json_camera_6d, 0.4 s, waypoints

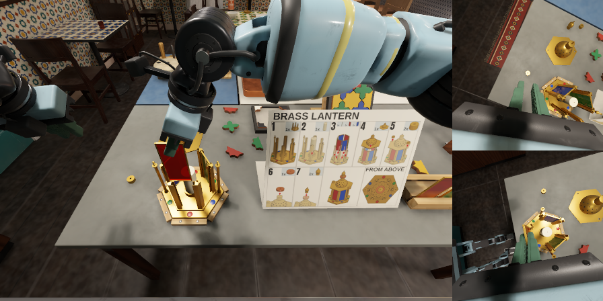R -109 -4 374, -42 61 67, 0 -74 68, 3. L -335 -41 406, -7 31 95, 98 -15 12, 16. Base. Head 0 47. Camera 556, 0 -68 -73
{"right": {"position": [-0.109, -0.004, 0.374], "rotation": [-0.907, -0.284, -0.309, 0.001, -0.738, 0.675], "gripper": 0.003}, "left": {"position": [-0.335, -0.041, 0.406], "rotation": [-0.182, -0.940, 0.290, 0.981, -0.151, 0.124], "gripper": 0.016}, "base": [0.000, 0.000, 0.000], "head": [-0.001, 0.822]}

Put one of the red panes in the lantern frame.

{"right": {"position": [-0.108, 0.047, 0.437], "rotation": [-0.907, -0.281, -0.312, -0.008, -0.732, 0.681], "gripper": 0.000}, "left": {"position": [-0.336, -0.041, 0.406], "rotation": [-0.182, -0.940, 0.290, 0.981, -0.152, 0.124], "gripper": 0.016}, "base": [0.000, 0.000, 0.000], "head": [-0.001, 0.821]}
